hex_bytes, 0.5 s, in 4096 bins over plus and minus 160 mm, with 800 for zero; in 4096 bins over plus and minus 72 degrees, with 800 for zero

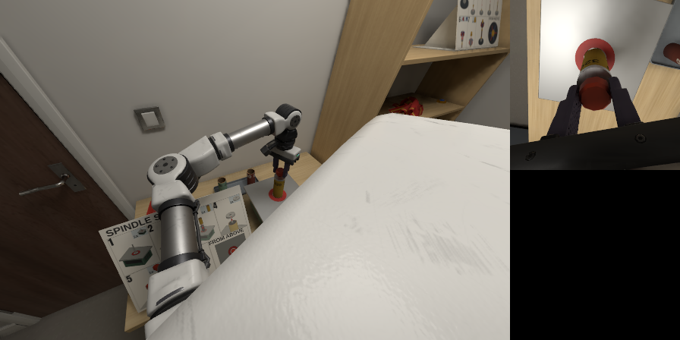R 99 443 499, -1 100 0, -77 0 64, 34. Base. Camera 705, 0 66 75, 100 0 0

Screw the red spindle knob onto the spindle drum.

7F97FB8018007FD80B8F0800800800
